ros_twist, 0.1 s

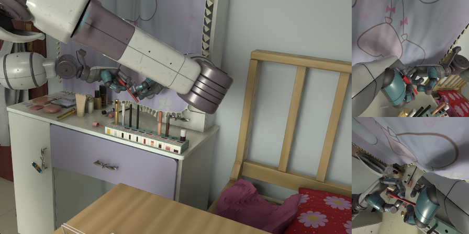R 679 -36 151, -65 64 -42, 75 44 -50, 14, tips 24 33 134, 26 81 135, 9 54 87. L 678 -17 166, 8 -87 -48, -100 -5 -8, 0, tips 24 -45 133, 28 -68 135, 9 -56 78. Base. Camera -440 -879 551, 82 46 -33, 51 -86 8

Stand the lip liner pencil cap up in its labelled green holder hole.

right_twist: {linear: {x: 0.031, y: -0.054, z: 0.024}, angular: {x: 0.00, y: 0.00, z: 0.00}}
right_gripper: {position: 0.015}
right_thumb: {thumb_x: -0.001, thumb_y: 0.011, thumb_z: -0.004}
right_index: {index_x: 0.000, index_y: 0.000, index_z: 0.000}
right_middle: {middle_x: 0.000, middle_y: 0.000, middle_z: 0.000}
left_twist: {linear: {x: 0.000, y: -0.005, z: 0.000}, angular: {x: 0.00, y: 0.00, z: 0.00}}
left_gripper: {position: 0.000}
left_thumb: {thumb_x: 0.000, thumb_y: 0.000, thumb_z: 0.000}
left_index: {index_x: 0.000, index_y: 0.000, index_z: 0.000}
left_middle: {middle_x: 0.000, middle_y: 0.000, middle_z: 0.000}
cmd_vel: {linear: {x: 0.000, y: 0.000}, angular: {z: 0.00}}
